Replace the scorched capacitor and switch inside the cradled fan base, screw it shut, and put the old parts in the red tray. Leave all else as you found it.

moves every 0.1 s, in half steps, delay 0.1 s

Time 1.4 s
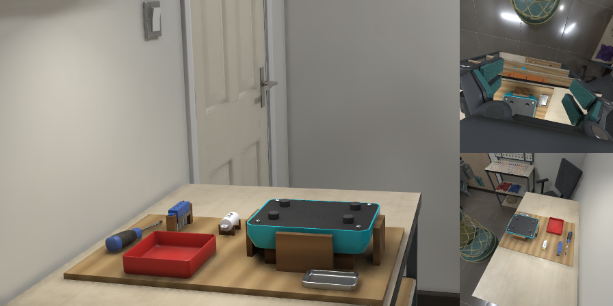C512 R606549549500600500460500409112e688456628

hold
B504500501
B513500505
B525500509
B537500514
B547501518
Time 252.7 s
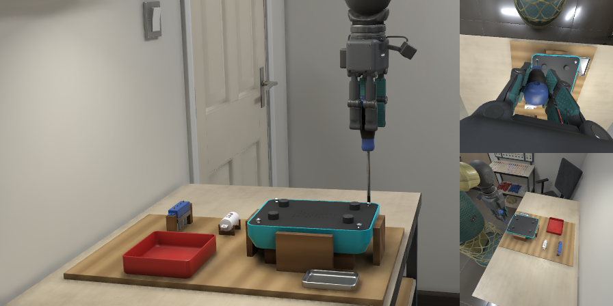C512 R559558595499600501449500414030e628470687

R499504496498386501500
R499504498498386501500e458562541
R501504497498386501500
R501504497497386499500e460562534
R501504497497384499500
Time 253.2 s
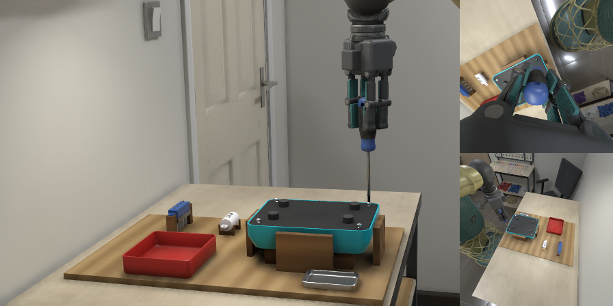C512 R559558594500600501558501419030e617485697

R501504497497386499500e462562527
R501504497497386499500
R502504499497386499500e467558521
R502504499499388498500e466558519
R502504499500392500500
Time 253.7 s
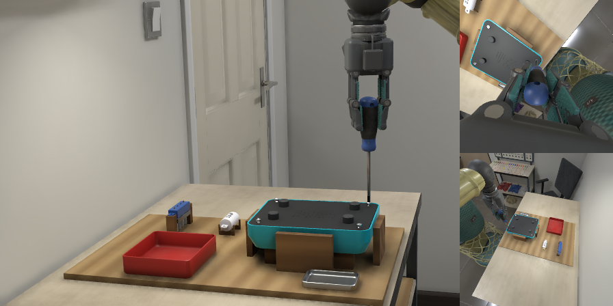C512 R559558594499600500599501512030e608500704

R500504500499392498500e471552514
R500504500499390498500
R501504502497392499500e472554511
R501504502498392501500
R501504502498390501500e473554507
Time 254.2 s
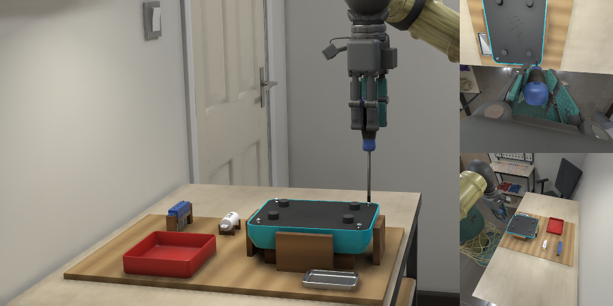C512 R559558594500600500543500591030e600512706

R498502501500392500500
R498502501500392500500e474550504
R499502503498392501500
R499502503498414501500e480544502
R498502501500458500500
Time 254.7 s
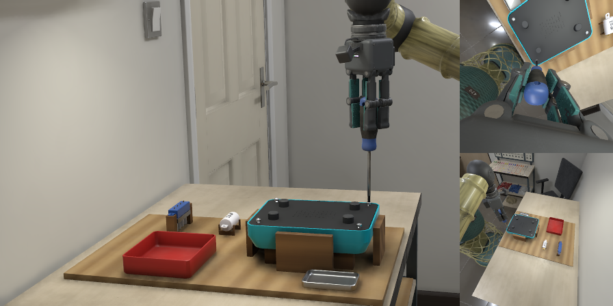C512 R559558595500600500455500589030e593525707

hold
hold
hold
R500496500500476500500
R500490500500450500500
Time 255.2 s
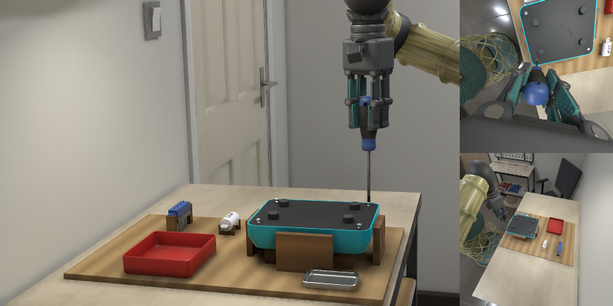C512 R559558595500600500431500572030e592528707

R499484498500440500500e486518496
R499482496500446500500e483518493
R495486485500474500500e482502485
R493490471500502500500e480490477
R488492457501516502500
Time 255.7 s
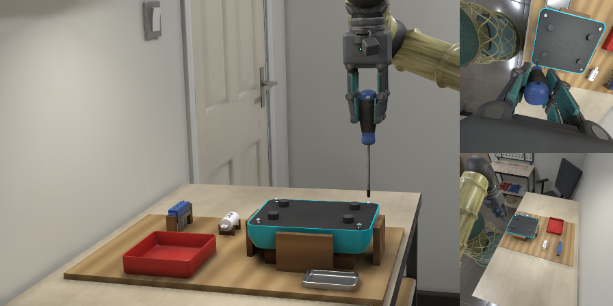C512 R559555594500600500408500538030e588531705

R484494450501518502500
R483496449500518500500
R485496448500518500500e469482457
R485496448498518501500
R483496449498518501500
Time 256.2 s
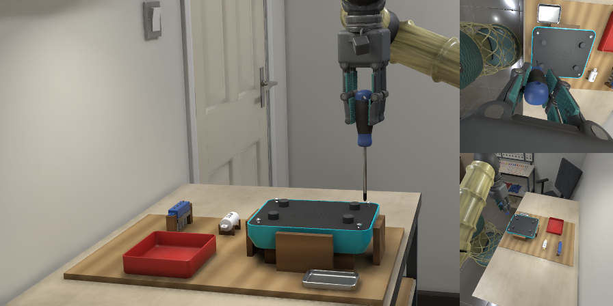C512 R555554581500600501415500552030e581525695

R483494449500520500500
R485494448500518500500e475480455
R485496448500518500500e475486455
R485498452500518500500e480484458
R488496464499518503500e488484468
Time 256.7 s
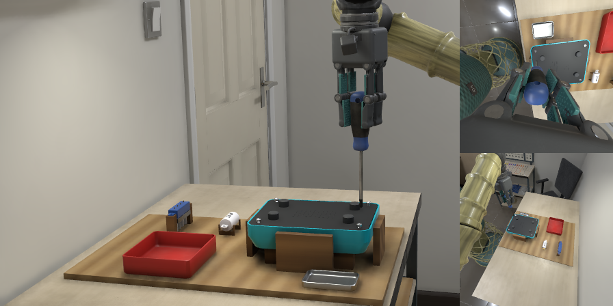C512 R550552567500600500425500566030e574519682

R494496475499516503500
R496496489500510500500
hold
hold
R502500499
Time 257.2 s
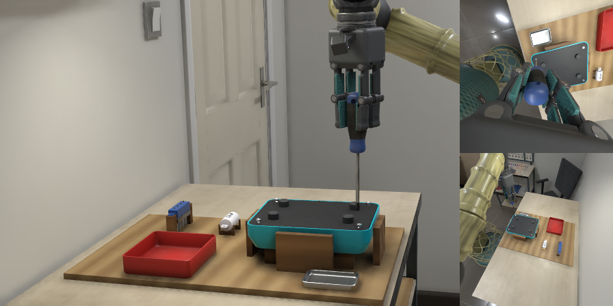C512 R548552562500600500433500574030e572516677

R502500499
hold
hold
R502510499
R504520501
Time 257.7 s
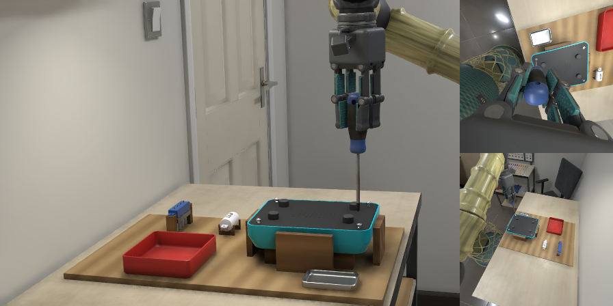C512 R548552561500600500433500574030e572516677

R504522501
R503520501
R502516499
R500512500
R500508500
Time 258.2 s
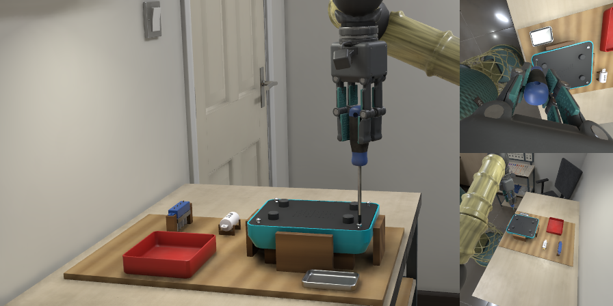C512 R549558562500600500433500574030e572518678

R502506499500508500500
R501506497500546500500e506486500
R501506497499586498500
R499506498499606498500e525454498
R499504498500610500500
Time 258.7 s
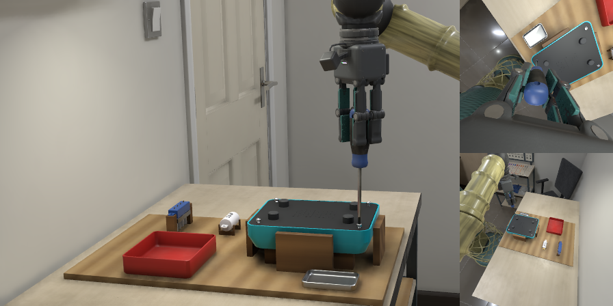C512 R549558562500600500461500592030e574514678

R499504498499612498500e529446493
R499504496501610497500e529446491
R499504498502610499500e531444486
R497504499502610499500
R498504501502612499500e536440482
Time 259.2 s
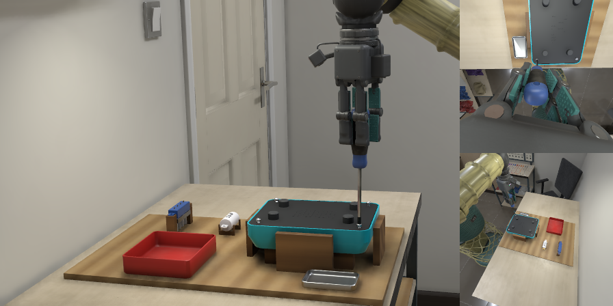C512 R549558561500600499566501575030e582500677

R496504501501614497500
R498504501501616497500e541438476
R501504502502616499500
R501504502502616499500e545436469
R500504500501614497500
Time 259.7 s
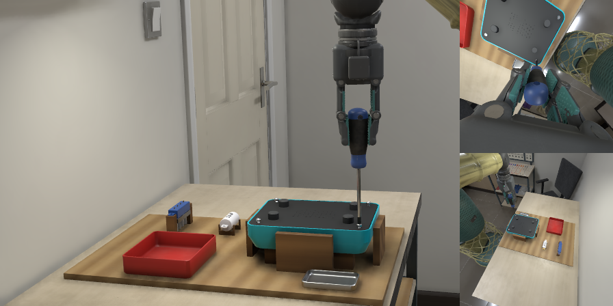C512 R549558561499600499597500477030e593482671

R500504500501614497500e548438459
R501504502502614499500
R503502501502616499500e554436447
R502502499502616499500
R500502500502614499500e558438431
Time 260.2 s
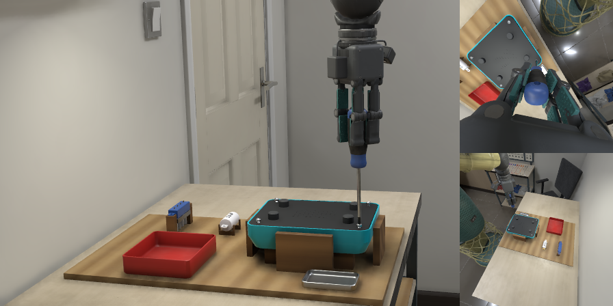C512 R549558561500600499536499407030e607466660

R500502500502614499500
R500502500502614499500e562444417
R500502500502614499500
R498502501502616499500e564452404
R498502501503614501500
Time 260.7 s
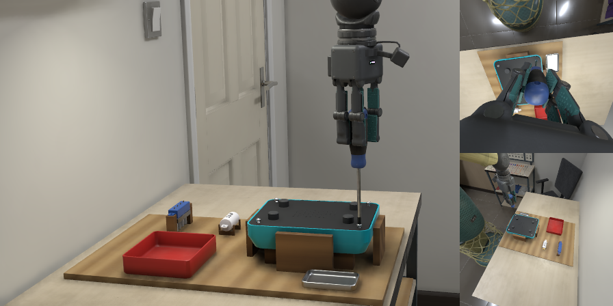C512 R549558561500600499426499432030e624450640

R498502501503612501500e562466392
R500502500503614501500
R500502500503586501500e545482412
R500502500503538501500
hold
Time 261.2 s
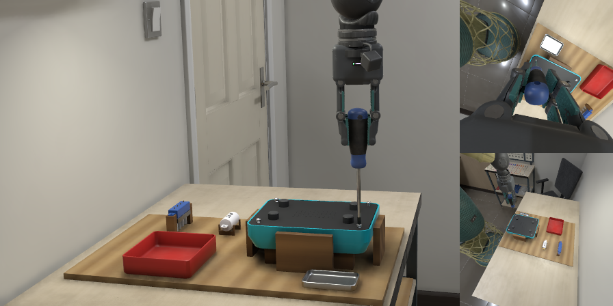C512 R549559561500600499401500517030e638442615

hold
hold
Re498502501
R499502498503492501500e486504523
R499502498501462502500e467512561
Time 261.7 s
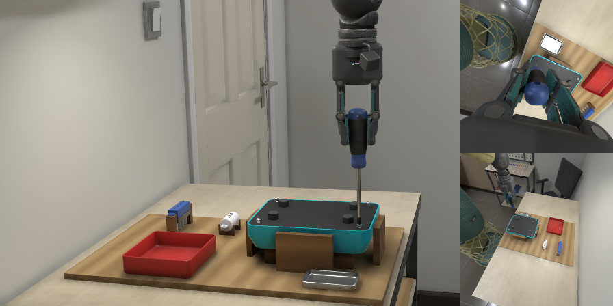C512 R549559561500600499402500518030e639442614

R499502498500430500500
R499502498500412500500e448526588
R501502497498398501500
R499502498497386499500e432544602
R497502499497384499500e427552599
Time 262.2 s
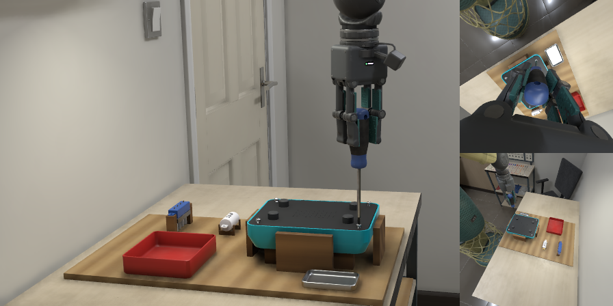C512 R549558561499600501415500447030e628447633

R499502498499384498500
R501502497497382499500e431562585
R501502497497386499500e433566580
R498502501497396499500
R500502500497406499500e462544544
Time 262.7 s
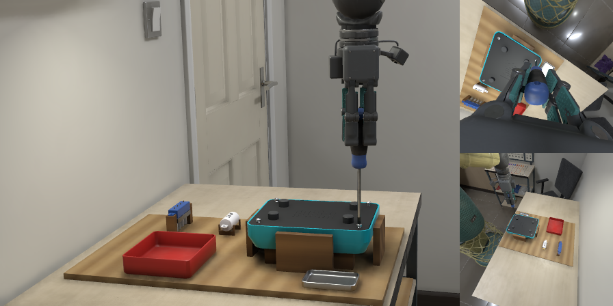C512 R549558561500600501496501400030e610461655

R501502497498402501500
R501502497498390501500e450560548
R500502500497384499500
R499502503497384497500e444574549
R500502500497386499500e445576545
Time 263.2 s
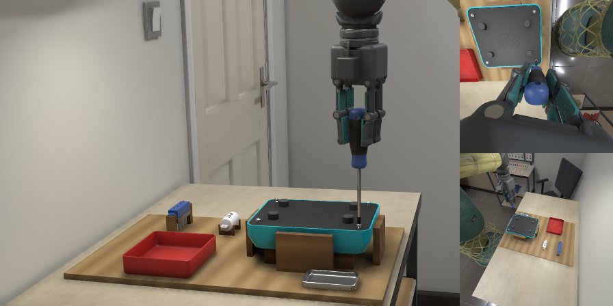C512 R549558561500600501586501449030e599475666

R502502499498384501500
R500502500497386499500e455568531
R500502500497388499500e456570527
R500502500499390498500e459568522
R500502500499392498500
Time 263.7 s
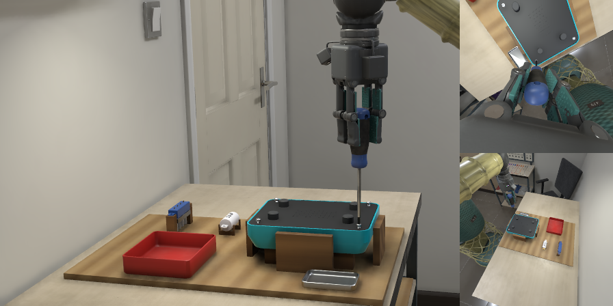C512 R549558561499600500586500551030e586493675

R500502500497390499500e463564516
R501502502497390499500e463566514
R499502503498390501500e466564511
R498502501500390500500
R498502501500390500500e469560502
